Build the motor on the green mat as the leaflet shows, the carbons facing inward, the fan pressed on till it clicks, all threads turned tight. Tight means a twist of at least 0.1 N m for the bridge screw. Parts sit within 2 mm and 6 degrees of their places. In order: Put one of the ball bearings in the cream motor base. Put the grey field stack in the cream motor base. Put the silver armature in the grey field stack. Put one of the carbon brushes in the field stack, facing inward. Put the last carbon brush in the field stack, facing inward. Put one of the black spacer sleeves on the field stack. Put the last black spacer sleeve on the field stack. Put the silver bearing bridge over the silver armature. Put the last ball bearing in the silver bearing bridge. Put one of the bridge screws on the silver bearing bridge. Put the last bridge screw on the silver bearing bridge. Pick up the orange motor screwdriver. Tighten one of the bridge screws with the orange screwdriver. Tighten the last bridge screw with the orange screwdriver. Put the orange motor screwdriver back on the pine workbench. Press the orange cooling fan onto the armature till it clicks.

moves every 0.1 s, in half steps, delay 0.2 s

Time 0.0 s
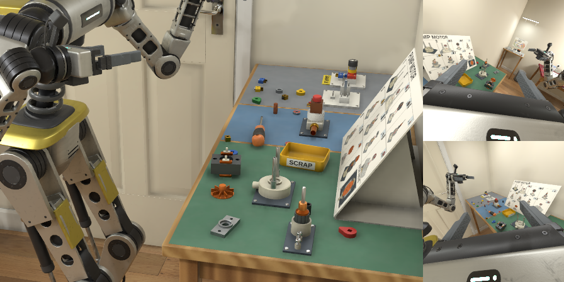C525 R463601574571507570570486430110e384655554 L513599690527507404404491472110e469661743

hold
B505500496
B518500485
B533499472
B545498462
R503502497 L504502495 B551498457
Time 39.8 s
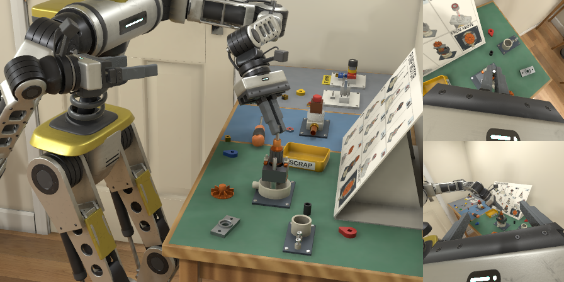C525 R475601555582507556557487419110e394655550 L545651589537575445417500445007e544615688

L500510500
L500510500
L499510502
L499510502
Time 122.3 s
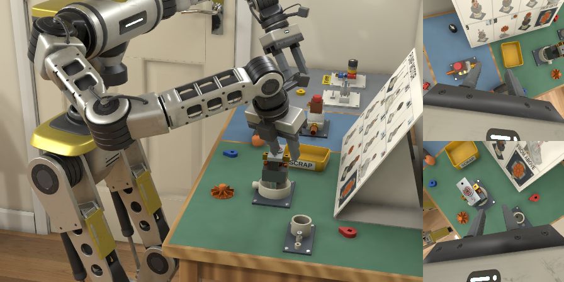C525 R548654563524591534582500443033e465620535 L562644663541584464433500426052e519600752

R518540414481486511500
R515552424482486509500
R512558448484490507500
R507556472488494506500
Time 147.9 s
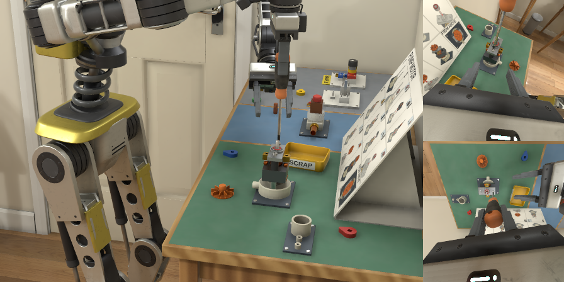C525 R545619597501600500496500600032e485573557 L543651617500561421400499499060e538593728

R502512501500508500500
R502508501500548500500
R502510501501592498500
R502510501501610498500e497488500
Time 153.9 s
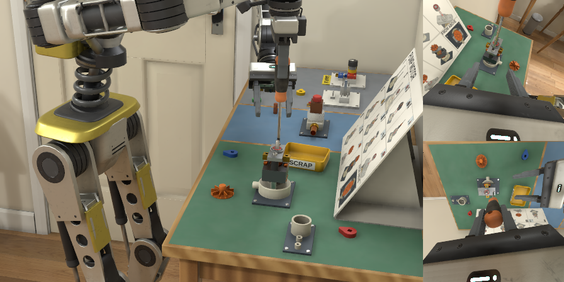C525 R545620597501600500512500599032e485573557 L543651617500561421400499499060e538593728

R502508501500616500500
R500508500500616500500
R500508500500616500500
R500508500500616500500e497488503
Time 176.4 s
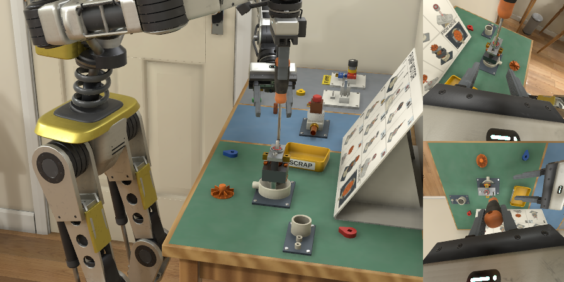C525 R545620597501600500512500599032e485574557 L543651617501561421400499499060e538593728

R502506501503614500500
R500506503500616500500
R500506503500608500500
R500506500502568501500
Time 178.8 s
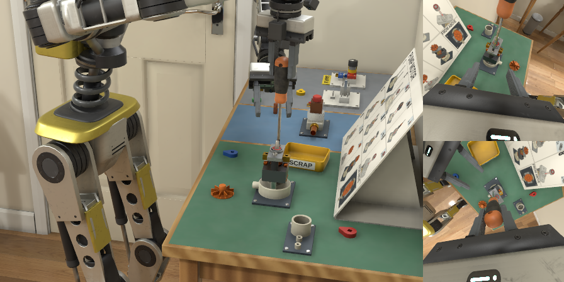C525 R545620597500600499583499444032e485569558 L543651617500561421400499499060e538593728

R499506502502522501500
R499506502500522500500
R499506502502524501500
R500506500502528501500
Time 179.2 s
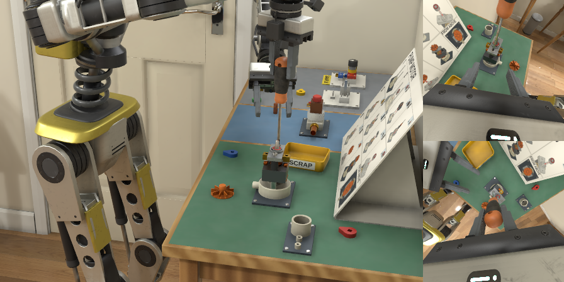C525 R545620597500600499572499431032e485569559 L543651617500561421400499499060e538593728

R500500500500498500500
hold
hold
hold
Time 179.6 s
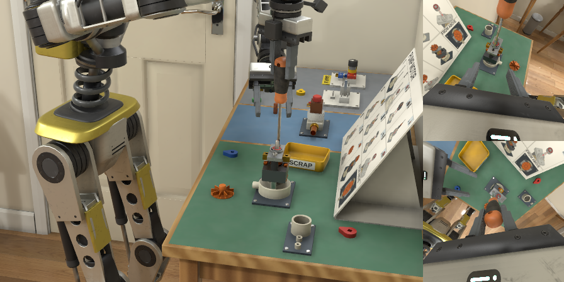C525 R545620597500600499570499429032e485569559 L543651617500561421400499499060e538593728

hold
R501498498502492501500
R503498497502486501500
R501494498
R500488500500496500500
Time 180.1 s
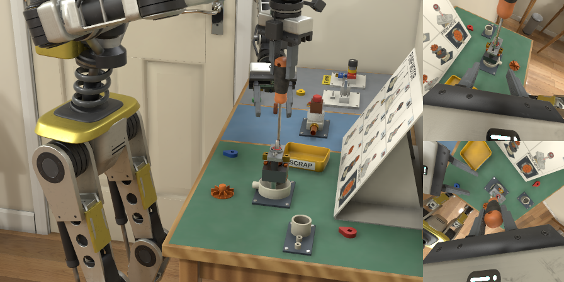C525 R545620597500600500573500431032e485569558 L543651617500561421400499499060e538593728

R500486500
R500486500500496500500
R500482500500470500500
R499478502500440500500
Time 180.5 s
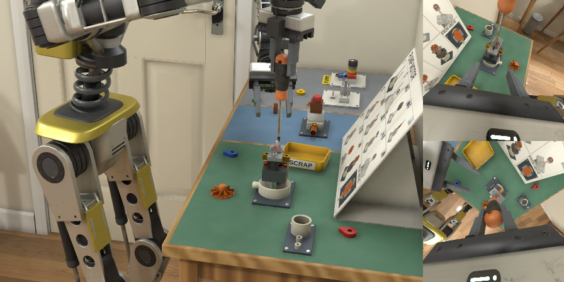C525 R545618597500600500575500434032e485568559 L543651617500561421400499499060e538593728

R500478503500428500500
R500480500500426500500
R498484496500426500500
R498488490500428500500
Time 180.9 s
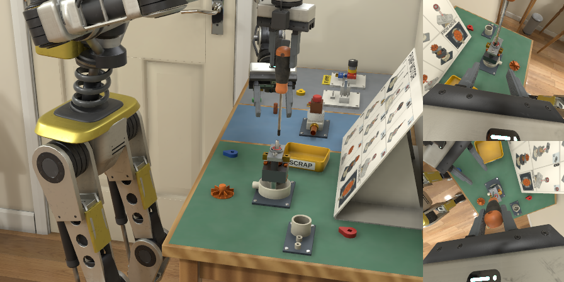C525 R545613597500600500596500473032e485568559 L543651617500561421400499499060e538593728

R495492483500428500500
R493496477500426500500
R493500471500426500500
R493502471500426500500
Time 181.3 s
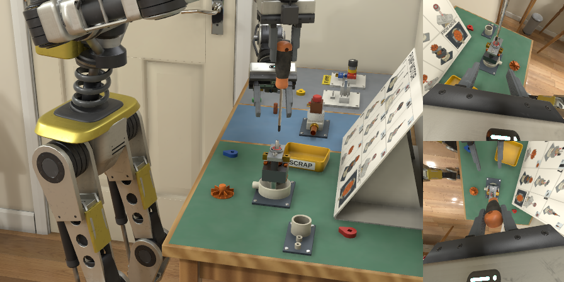C525 R544611594500600500594500535032e484569557 L543651617500561421400499499060e538593728

R493500471500426500500
R494500472499426502500
R495502475499426502500e490502487
R495504481500426500500
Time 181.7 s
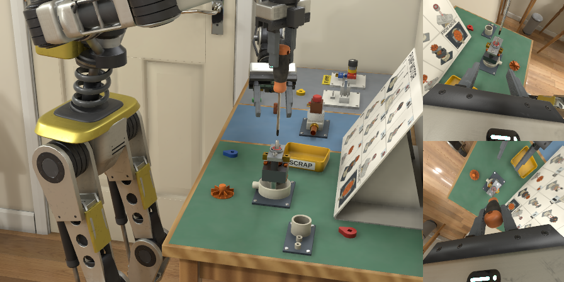C525 R543611587500600500560500580032e481571552 L543651617500561421400499499060e538593728

R497508487500426500500
R499514494500432500500
R500516497500458500500
R498516499
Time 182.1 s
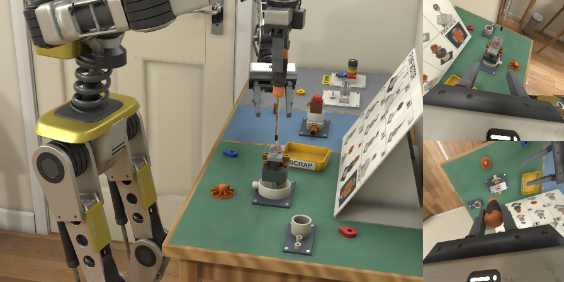C525 R542613584500600500509500600032e480573550 L543651617500561421400499499060e538593728

R499512502500498500500
R502506501
R500502500
hold
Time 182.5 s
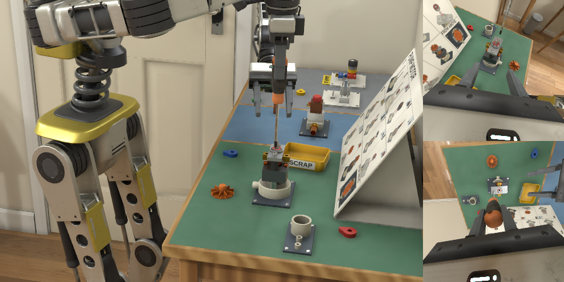C525 R542616584500600500503500600032e480575549 L543651617500561421400499499060e538593728

hold
hold
R500502500500496500500
R500506500502492501500
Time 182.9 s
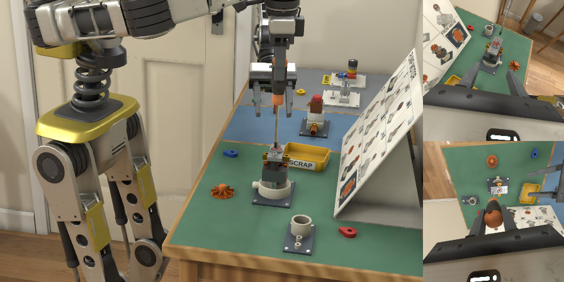C525 R542616584500600500503500600032e480575549 L543651617500561421400499499060e538593728

R500508500502492501500
R500506500500494500500
R499508502500496500500
R499512502500498500500
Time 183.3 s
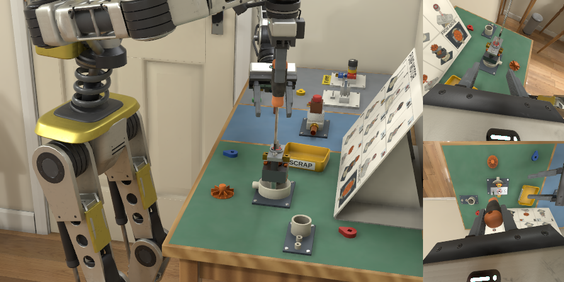C525 R542617584500600501497499600032e480576549 L543651617500561421400499499060e538593728

R500512500
R501512498500508500500
R501514498500548500500
R500514500500590500500
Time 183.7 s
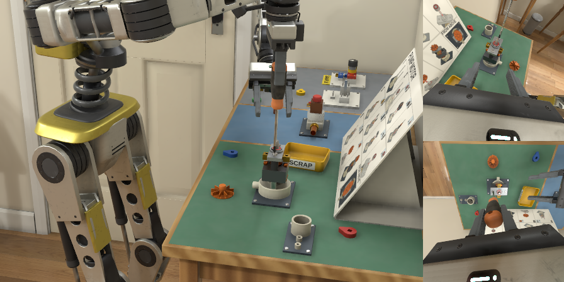C525 R542619584500600501504499600032e480576549 L543651617501561421400499499060e538593728

R500514500500610500500
R501514498500614500500e500494500
R501514498500616503500e500492503
R501514498500616503500e502494504
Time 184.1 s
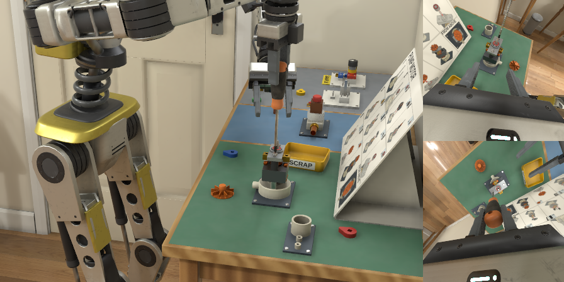C525 R542619584501600500576499565032e480575548 L543651617501561421400499499060e538593728

R500514500500614503500e500494503
R500514500500614503500
R500514500500614503500
R500514500500614503500
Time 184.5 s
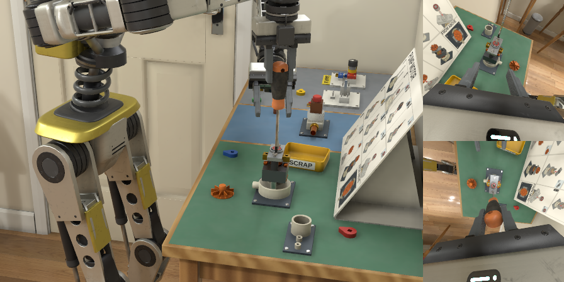C525 R542619584502600499600498495032e479572549 L543651617501561421400499499060e538593728

R499514502502616501500
R497514500503616503500
R500514500503614503500
R499514502503614503500e499490504
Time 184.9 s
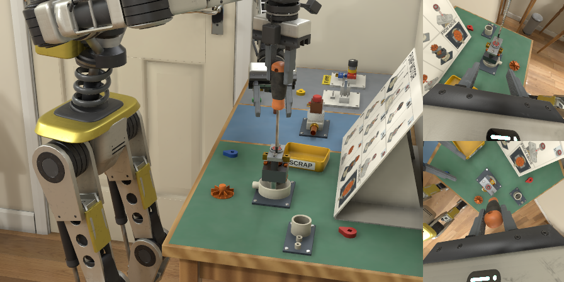C525 R542619584501600498552498414032e479570550 L543651617500561421400499499060e538593728

R499514502503614503500e497490503
R499514502504614501500e499492502
R499514502504614501500
R500514503504614501500
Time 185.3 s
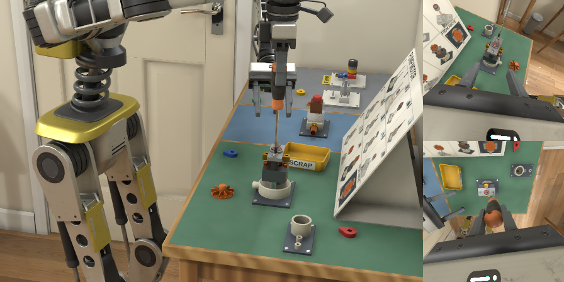C525 R542619584500600498479498402032e479567551 L543651617500561421400499499060e538593728

R500514503504616501500
R500514503503616500500
R500514503503614500500
R502514501503606500500
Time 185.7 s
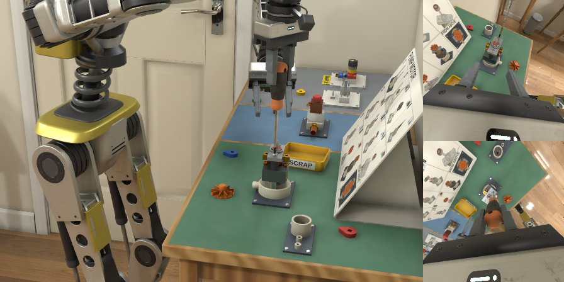C525 R542619584499600499407499463032e478564552 L543651617501561421400499499060e538593728

R502514501503566500500
R502514501503524500500
hold
hold
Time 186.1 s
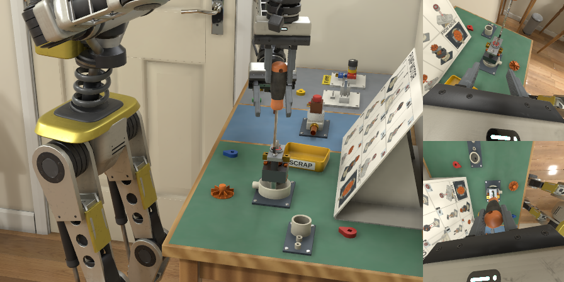C525 R542619584499600500400499502032e478563552 L543651617501561421400499499060e538593728

R500512500501492498500
R500510500503486500500
R501502498503490500500
R500492500
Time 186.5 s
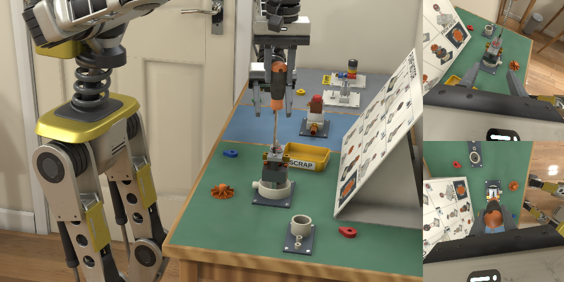C525 R542619584499600500400499497032e477563552 L543651617501561421400499499060e538593728

R500484500
R500478500500492500500
R500486500500454500500
R502496501500412500500e504506501
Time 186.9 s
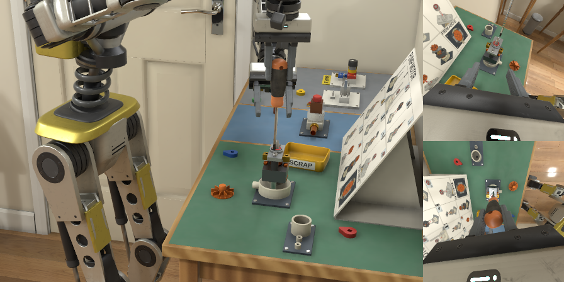C525 R542615584499600501401500488032e477562552 L543651617500561421400499499060e538593728

R503500500498394499500
R502500501500390497500
R500500500500390500500
R500500500500390500500
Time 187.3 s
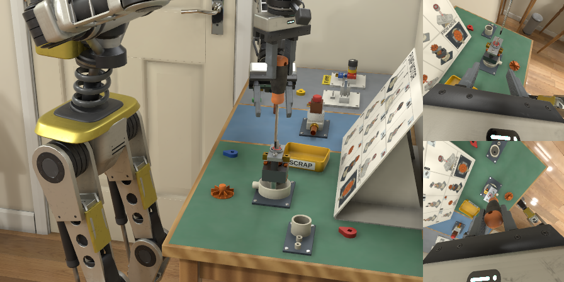C525 R542615584500600500439500420032e478564551 L543651617500561421400499499060e538593728

R502500501500390500500
R500500500500390500500
R499500502501390498500
R499500502501390498500e498504496
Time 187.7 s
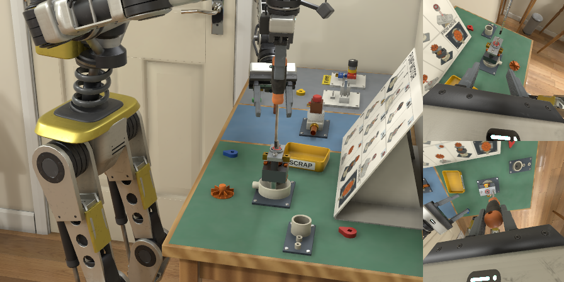C525 R542615584500600500519500402032e479568551 L543651617500561421400499499060e538593728

R499500502500390500500
R499498502498390499500
R500500500498390499500
R500500500500390500500
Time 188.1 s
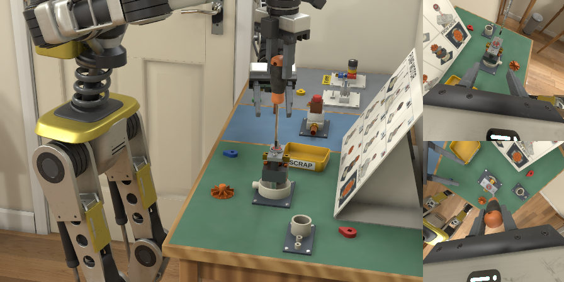C525 R542615584500600500580500440032e479570550 L543651617500561421400499499060e538593728

R500500500500390500500
R500500500500390500500
R499500502500390500500
R497500500500390500500
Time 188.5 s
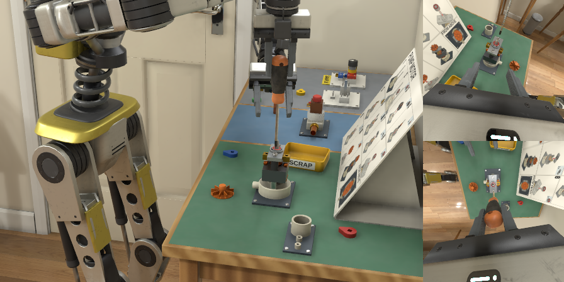C525 R542615584501600500598499520032e479572549 L543651617500561421400499499060e538593728

R498500499500390500500
R498500499500390500500
R500500500500396500500e498502499
R500500500500408500500
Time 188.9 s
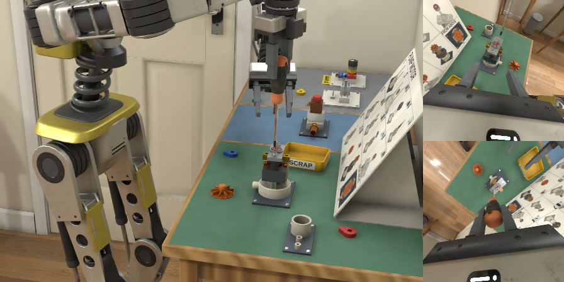C525 R542615584500600501550499586032e480575549 L543651617500561421400499499060e538593728

R500498500500440500500
R500500500500470500500
hold
R500500500500496500500
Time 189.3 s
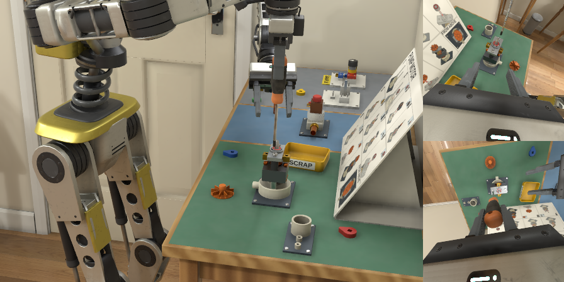C525 R542615584500600501504499600032e480575549 L543651617500561421400499499060e538593728

hold
hold
R499504502498498499500
R499508502498494499500
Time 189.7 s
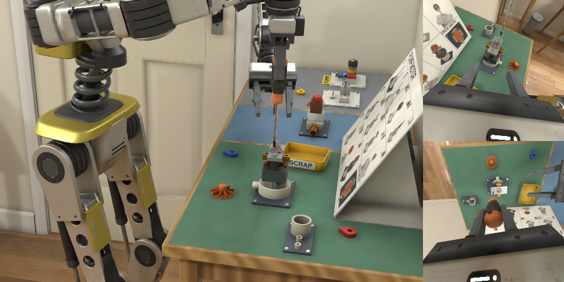C525 R542616584500600501502499600032e480575549 L543651617500561421400499499060e538593728

R500510500498492499500
R501510498500492500500
R500510500
R500512500
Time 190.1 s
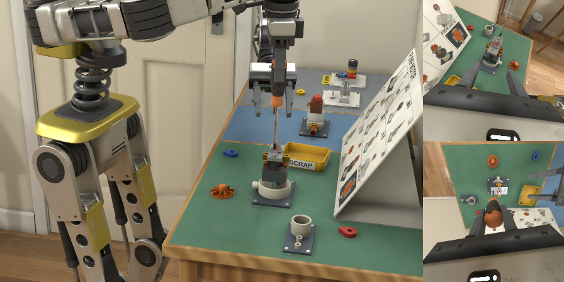C525 R542618584501600500497500600032e480576548 L543651617500561421400499499060e538593728

R500514500
R500512500500508500500
R502514501500548500500
R503514500500590500500
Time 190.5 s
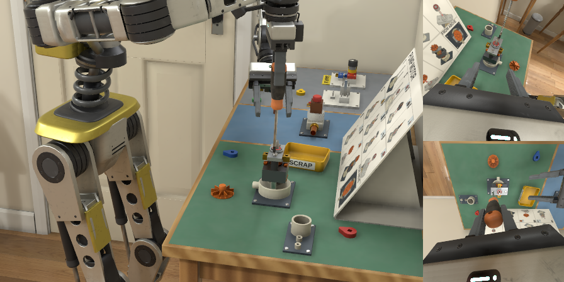C525 R542619584501600500504500600032e480577548 L543651617501561421400499499060e538593728

R503514500502610501500
R503514500503616500500
R502514501500616500500
R502514501500614500500e497492500
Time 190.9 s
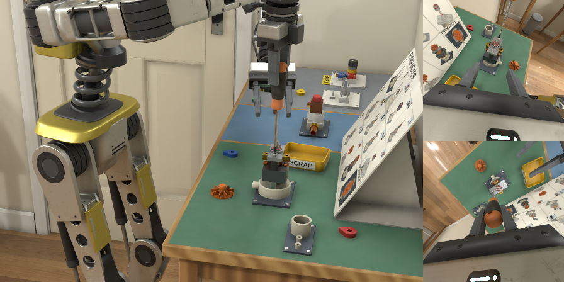C525 R542619584501600500569499573032e480576548 L543651617501561421400499499060e538593728

R500514500502614501500e497490500
R501514498502614501500
R500514500502614501500
R502514501502616501500
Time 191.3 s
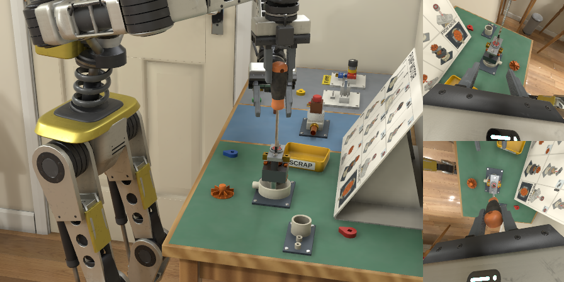C525 R542619584501600499599499484032e479573549 L543651617500561421400499499060e538593728

R502514501502616501500
R500514500503614503500
R500514500504614501500
R500514500503614500500
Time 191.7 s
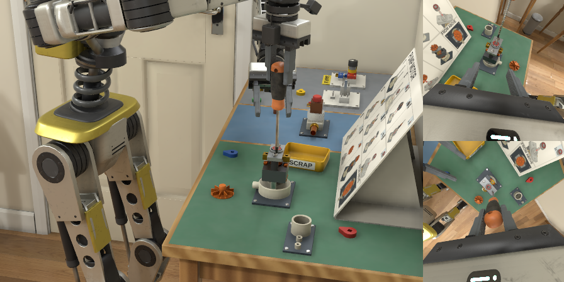C525 R542619584501600499561498420032e479572550 L543651617500561421400499499060e538593728

R502514501503614500500e499492502
R502514501504614501500e497488503
R502514501504616501500
R502514501503616500500
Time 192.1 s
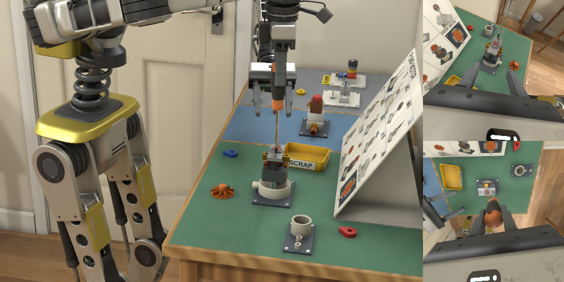C525 R542619584500600499479499402032e479569550 L543651617501561421400499499060e538593728

R500514503503614500500
R500514500504614498500
R500514500504614498500
R502514501503608500500
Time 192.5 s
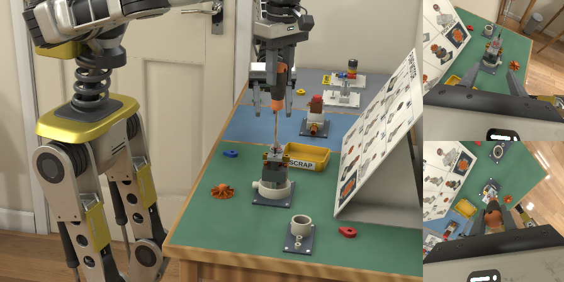C525 R542619584500600499412499453032e478566551 L543651617501561421400499499060e538593728

R503514503503568500500
hold
hold
hold
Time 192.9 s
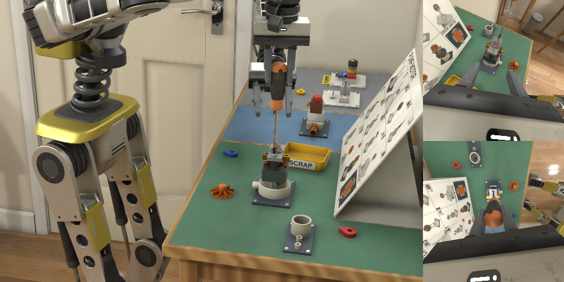C525 R542619584500600500400500502032e478565551 L543651617501561421400499499060e538593728

R501512498503494500500
R501510498503488500500
R501502498503490500500
R503494500
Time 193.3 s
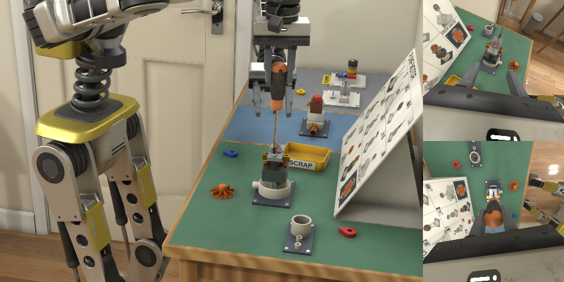C525 R542619583500600500400500498032e478565551 L543651617500561421400499499060e538593728

R502484501
R500478500501492498500
R500486500498452499500
R500496500498412499500
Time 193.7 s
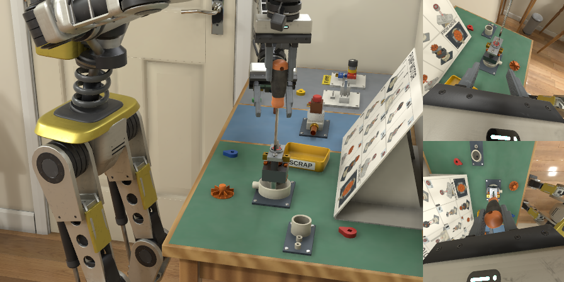C525 R542616584500600502400500494032e477564551 L543651617500561421400499499060e538593728

R502500501500394500500
R500500500500392500500
R502500501498390499500e503506500
R502500501498390499500
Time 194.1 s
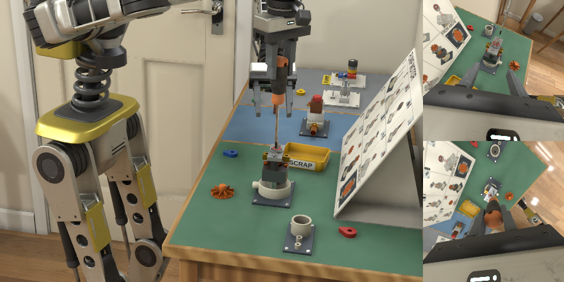C525 R542616584499600501439500421032e478567551 L543651617500561421400499499060e538593728

R500500503501390498500
R500500500501390498500
R500500500498390499500
R499500502498390499500
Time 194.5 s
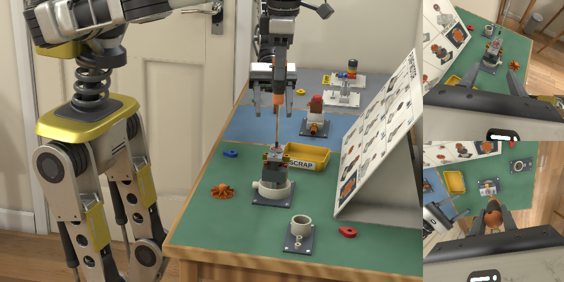C525 R543616584500600501508501400032e479569550 L543651617500561421400499499060e538593728

R499500502500390500500
R500500500500390500500
R499500502498390499500
R499500502498390499500e500504497
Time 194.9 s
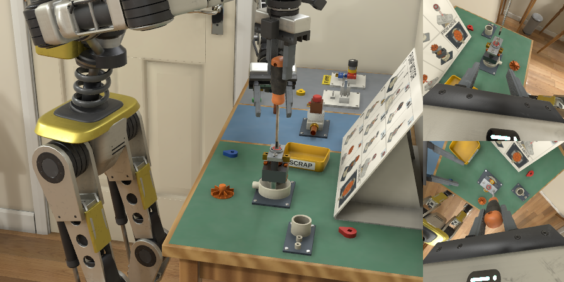C525 R542616584500600500586500448032e479572550 L543651617500561421400499499060e538593728

R500500500500390500500
R500500500500390500500
R497500500500390500500
R497500500500390500500
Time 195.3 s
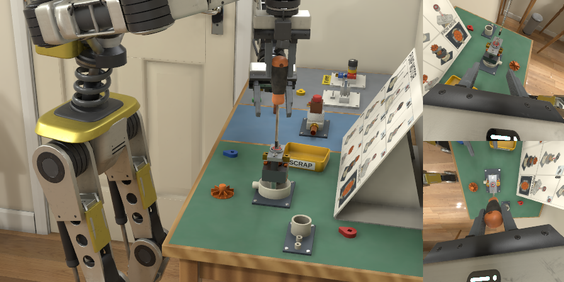C525 R542616584501600500598499520032e480573549 L543651617500561421400499499060e538593728

R498500499498390499500
R500498500498390499500
R500500500500396500500
R498500499500408500500
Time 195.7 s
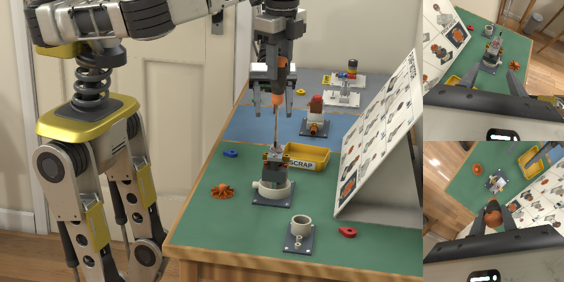C525 R542616584501600501542499591032e480576549 L543651617500561421400499499060e538593728

R498500499500440500500
R500498500500470500500
R502500501500488500500
R500500500
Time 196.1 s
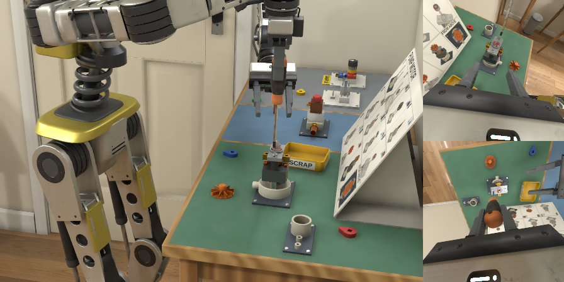C525 R542616584501600501504499600032e480577548 L543651617500561421400499499060e538593728

hold
hold
hold
R502502501498496499500
R500506503498490499500
